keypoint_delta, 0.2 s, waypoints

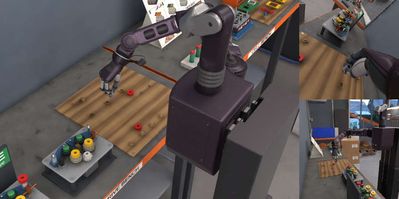R -109 995 1156, 0 100 0, -78 0 -63, 5, tips 12 31 104, 20 49 106, 5 49 105, -8 34 50, -18 33 45. Base. Camera 1990, 2 67 75, 100 -3 0

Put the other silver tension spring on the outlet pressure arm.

R481479449496499497505499503t501509497i499496499m500496498r500500498l500501499 B500500500
